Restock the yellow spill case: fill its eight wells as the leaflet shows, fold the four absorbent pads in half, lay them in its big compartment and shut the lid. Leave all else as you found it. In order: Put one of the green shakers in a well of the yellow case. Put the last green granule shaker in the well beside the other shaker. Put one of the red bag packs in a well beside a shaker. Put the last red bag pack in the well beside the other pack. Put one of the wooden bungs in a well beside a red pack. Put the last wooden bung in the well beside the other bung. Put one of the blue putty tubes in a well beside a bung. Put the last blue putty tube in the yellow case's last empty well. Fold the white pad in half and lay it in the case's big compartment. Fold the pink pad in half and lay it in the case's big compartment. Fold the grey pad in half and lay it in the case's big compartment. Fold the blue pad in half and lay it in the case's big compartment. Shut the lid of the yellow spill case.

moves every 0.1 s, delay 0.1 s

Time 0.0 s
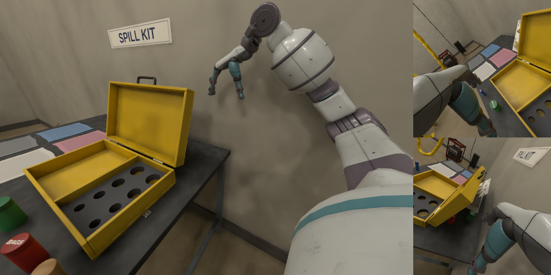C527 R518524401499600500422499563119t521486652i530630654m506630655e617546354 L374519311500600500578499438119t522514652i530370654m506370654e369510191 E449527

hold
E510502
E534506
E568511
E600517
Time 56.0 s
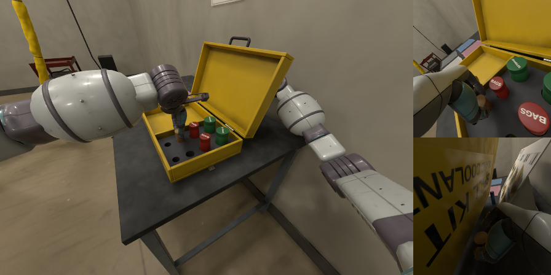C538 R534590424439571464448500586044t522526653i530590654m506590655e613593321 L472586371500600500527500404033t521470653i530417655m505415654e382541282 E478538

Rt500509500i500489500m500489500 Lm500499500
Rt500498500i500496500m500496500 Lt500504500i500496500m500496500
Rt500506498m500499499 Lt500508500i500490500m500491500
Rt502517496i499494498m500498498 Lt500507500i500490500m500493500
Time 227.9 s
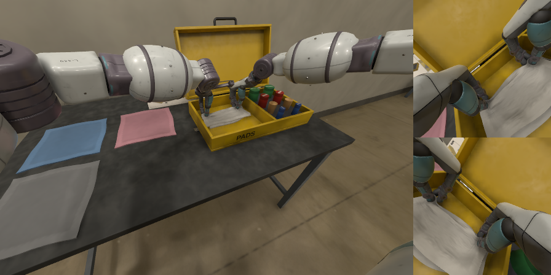C542 R540597427501600500442500581001t520548653i529569655m506569654e628512324 L498598407501600500520500402002t522453653i532432656m506429652e420521303 E478542

Rt501485501i501513499m500512501 L500499500t499515501i498484499
R500499500t500493501i500504500m500506501 L500499500t500507500i499494499m500497500
Rt500499500m500505501 Lt500501500i500500499
Ri500498500 Lm500501500
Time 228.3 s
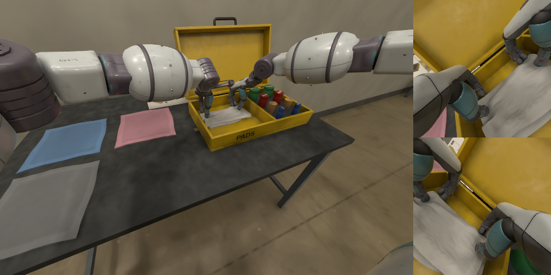C542 R540596427501600500442500581026t522534653i530582655m506579654e628512324 L498598407501600500520500402028t521466653i529417655m505419654e419521303 E478542

Rm500504501
Lt500499500
Rm500505501
L500500500
R499498502m499505500 L500499500
R498493502 L500495500
R498488501 L500490500
R499482501m499506501 L500485500
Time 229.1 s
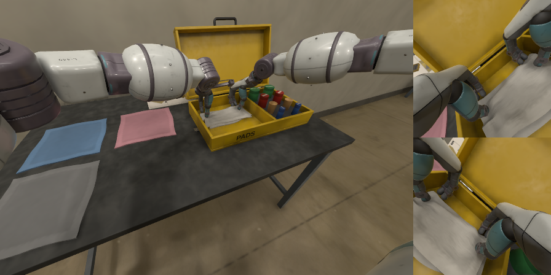C542 R540596427501600500442500581024t522535653i530580654m506579654e629512324 L498597407501600500520500402025t521465653i530419655m505420655e419521303 E478542

R500483500m500502500 L500483500e501489499
R500482500m501498500 L501482499
R500483499m501496500 L501482499
R500483500 L500483499
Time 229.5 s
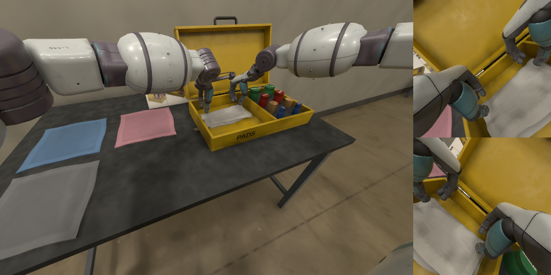C542 R540588427501600500442500581026t522535653i530580654m505584654e629509323 L498590407501600500520500402025t521465653i530419655m505420655e419516302 E478542

R500487499 L500487499
R500492500 L500493500
R500498500
hold
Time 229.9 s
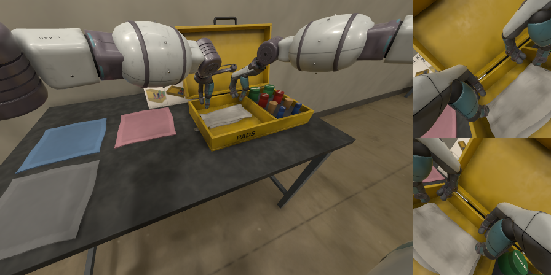C542 R540582427501600500442500581025t522535653i530580654m506581655e630508322 L498584407501600500520500402025t521465653i530419655m505420655e419514301 E478542

hold
R498497498t500497500i500503500m500503500 L499496498500501500500t500502500i500498500m500498500
R495493496500501500500t500494500i500506500m500506500 L496492496t500505500i500495500m500495500
R491486491500502501500t500493500i500506500m500506500 L491486492500502500500t500507500i500494500m500493500
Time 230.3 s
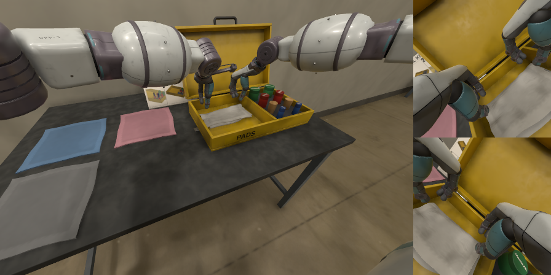C542 R540582426501600500442500581025t521535653i530581654m506581655e630508322 L498584406501600500520500402025t521465653i530419655m505419655e419514301 E478542

R487482487501503501500m500504500 L487483489500503501500t500505500e483487490
R481481485501503500500i500502500e499490498 L479482486500503501500e479485486
R474484483500502500500e494489501 L474485484i500499500e472487485
R467492482e488488505 L465492483499501500500e466494482
